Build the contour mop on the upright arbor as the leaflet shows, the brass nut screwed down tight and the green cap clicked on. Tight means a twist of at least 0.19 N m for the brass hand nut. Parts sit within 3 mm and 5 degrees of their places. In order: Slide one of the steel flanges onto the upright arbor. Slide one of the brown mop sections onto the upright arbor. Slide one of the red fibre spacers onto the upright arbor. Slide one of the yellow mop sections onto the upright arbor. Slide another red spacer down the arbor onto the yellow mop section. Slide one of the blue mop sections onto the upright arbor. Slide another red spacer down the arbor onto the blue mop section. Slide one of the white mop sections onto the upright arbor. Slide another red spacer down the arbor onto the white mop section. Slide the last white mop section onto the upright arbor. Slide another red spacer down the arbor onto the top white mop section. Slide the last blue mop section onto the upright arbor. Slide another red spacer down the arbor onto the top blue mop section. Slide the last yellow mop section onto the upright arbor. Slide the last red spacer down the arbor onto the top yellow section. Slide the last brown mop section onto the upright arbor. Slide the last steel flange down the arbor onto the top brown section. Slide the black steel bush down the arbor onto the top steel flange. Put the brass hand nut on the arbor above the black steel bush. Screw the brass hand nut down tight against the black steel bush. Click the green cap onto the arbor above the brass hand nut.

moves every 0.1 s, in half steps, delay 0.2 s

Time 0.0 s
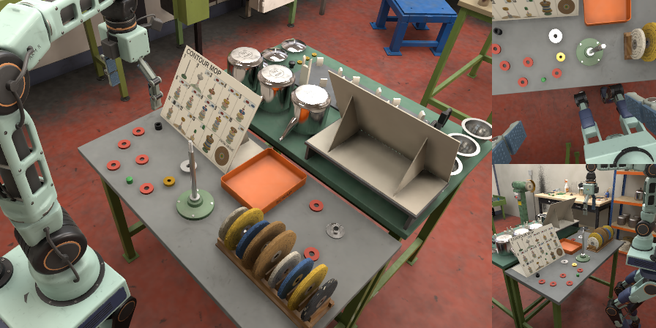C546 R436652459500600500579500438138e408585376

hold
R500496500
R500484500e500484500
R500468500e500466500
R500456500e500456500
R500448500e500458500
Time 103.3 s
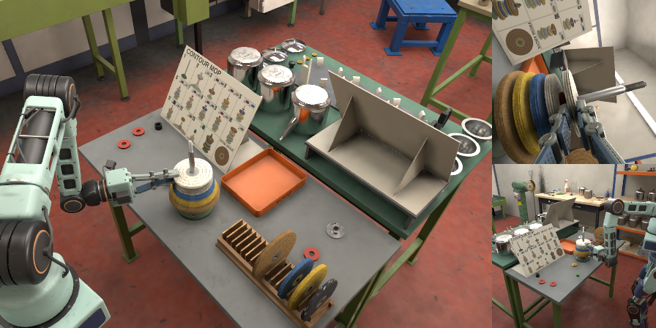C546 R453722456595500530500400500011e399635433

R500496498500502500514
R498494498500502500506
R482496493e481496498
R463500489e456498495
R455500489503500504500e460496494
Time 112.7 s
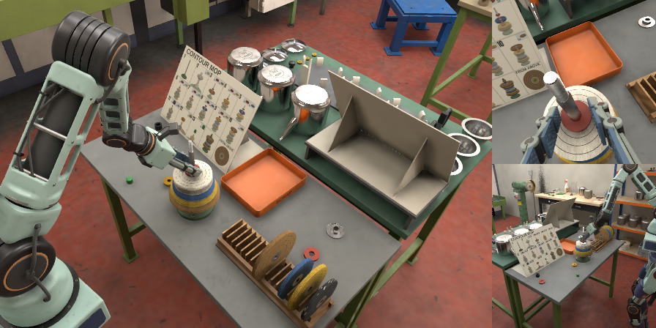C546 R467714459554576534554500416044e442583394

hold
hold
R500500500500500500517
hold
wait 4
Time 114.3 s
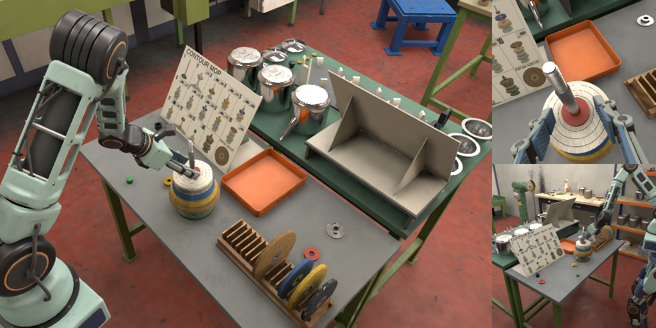C546 R464712457554577534554500416061e441582393

R530472416480498514500
R558478414480498514500
R574480425482500512500
R583484430484500511500
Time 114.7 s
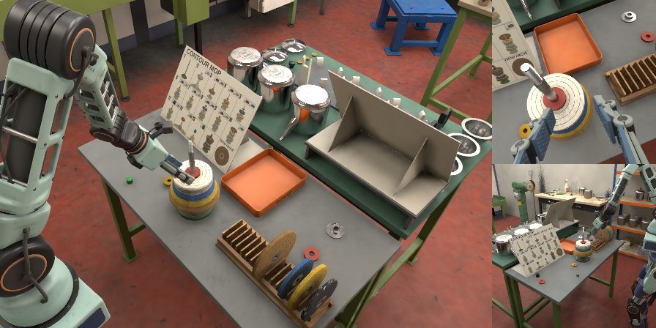C546 R462705446549583528555496417061e434571379

R586488431486500511500
R583492430490498510500e530500449
R581494428491498508500e536502448
R583498428493496508500e537506450
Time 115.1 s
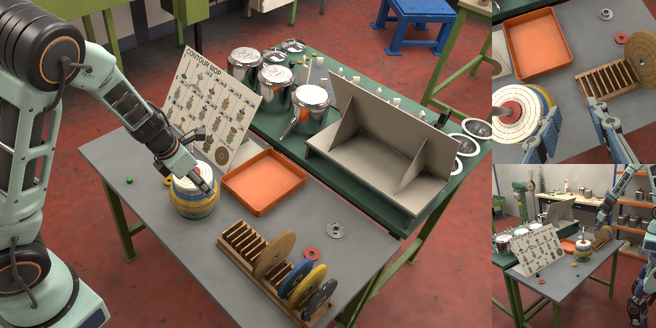C546 R481701427539591517556491418034e436567366

R583502428495494507500e540510449
R579506428497494507500e545514444
R581508426499496506500e548520437
R581510426501494506500
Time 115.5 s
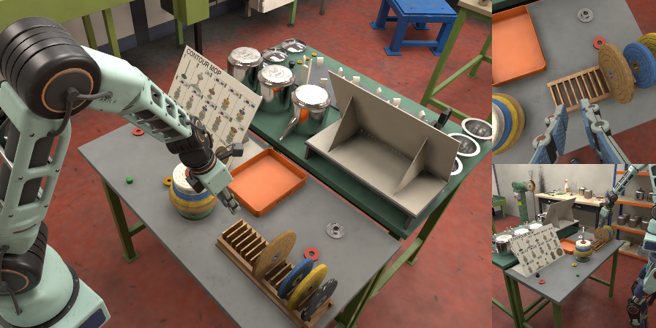C546 R499700412532594513559491420022e444568355

R579512426501494506500
R579516426501494506500
R578522431501494506500
R574530436501494506500
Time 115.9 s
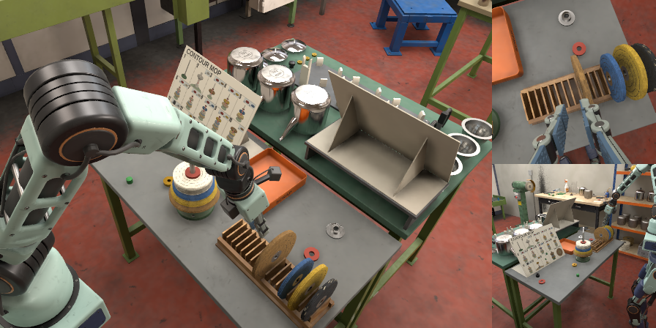C546 R516703395526595515563495422022e455574340

R568538445501494506500e554558444
R548540467e544550464
R528534488500498502500e530536488
R510518498e515516501
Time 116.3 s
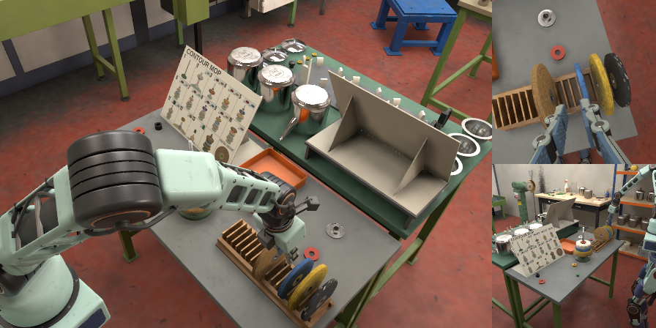C546 R530708383521596517566499425022e467585325

R502506500e503502504
Re499498504
hold
R500502502
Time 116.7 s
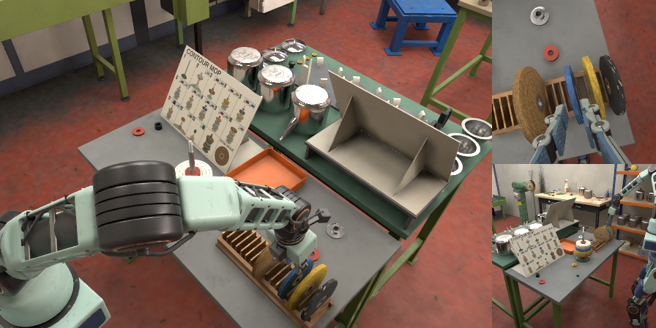C546 R536714380519597518567501426022e471590323

R502512502
R503522504
R506534507
R508542509
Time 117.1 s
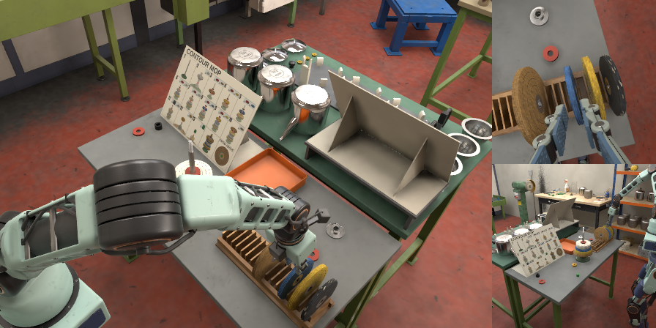C546 R536715380519597518567500426022e472591324

R508538507
R505526505
R503510504
R500504500
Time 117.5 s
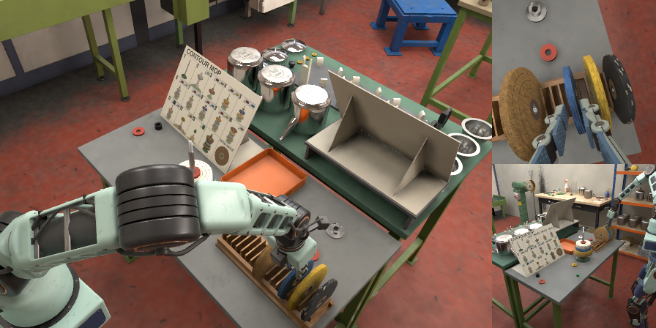C546 R537722381519597518567501426022e476595326

hold
hold
R500500500500500500478
hold
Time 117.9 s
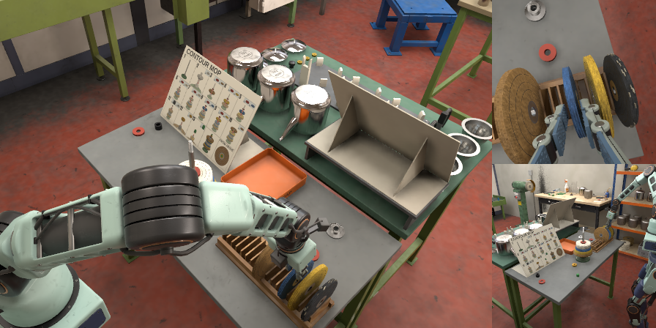C546 R538724382519597518567500426022e477596327

hold
hold
hold
hold
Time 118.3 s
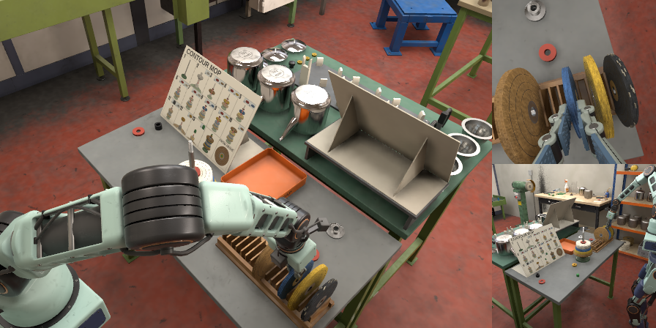C546 R538724382519597518567500426012e477596327

R500496500
R500478500
R500456500
R500432500e472472481
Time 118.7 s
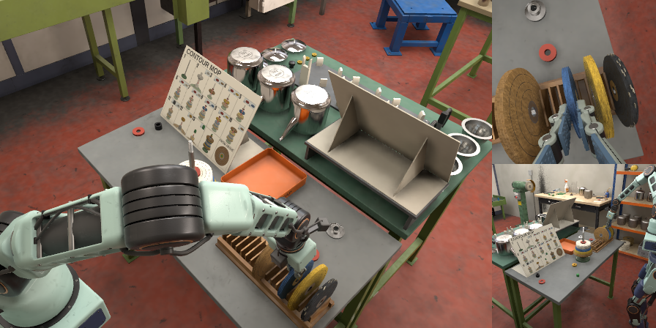C546 R538724382519597518567500426011e477596327

R500416502498498498500e464464483
R493418506494496491500
R483430516490496484500
R468440531485494479500
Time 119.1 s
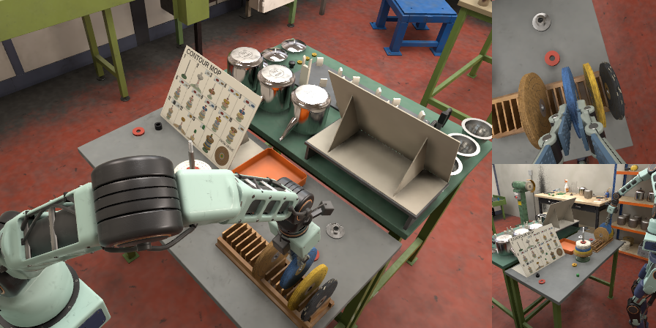C546 R538708382520596517568498426011e471590324

R458440543480492473500
R451442549480492472500
R448444554480490472500e420450578
R445452552480490472500e429464564
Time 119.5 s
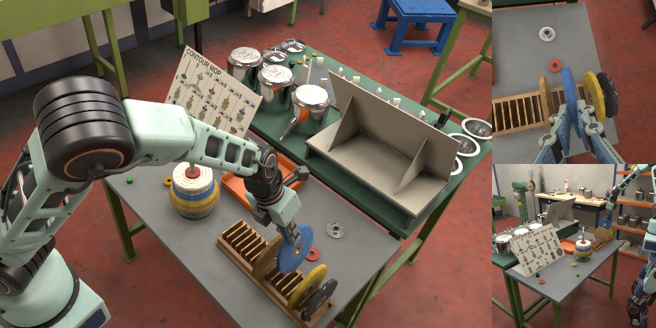C546 R530695389537593507569477431011e457575337

R445460552480492472500e442476555
R437468560482492471500e457488550
R431478563482492471500
R428484566482492471500
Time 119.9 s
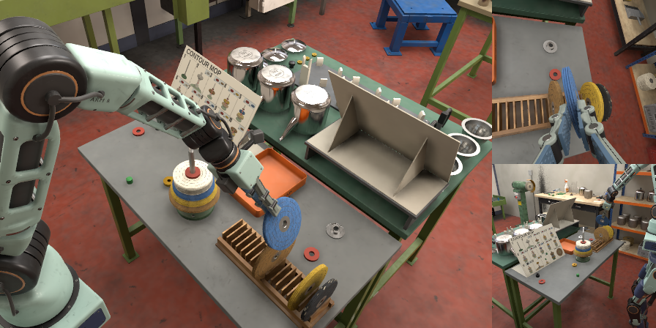C546 R518684401557582497566452442011e440566352

R426492568482492473500
R425496571483490475500
R423498571482490473500
R424498569482492473500
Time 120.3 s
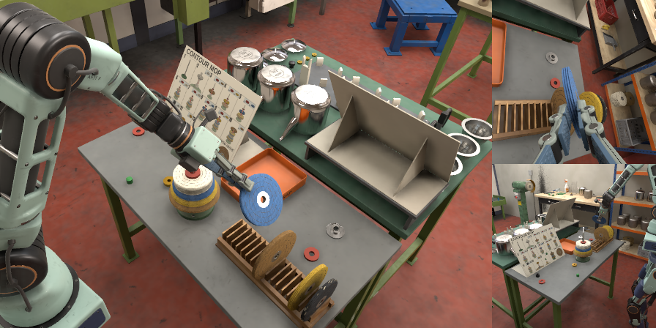C546 R502681416574567491556431454011e438567364

R424500569482490471500e511554602
R424500569482490471500e500562606
R424500569482490471500e484566610
R424502567482490471500e469570607
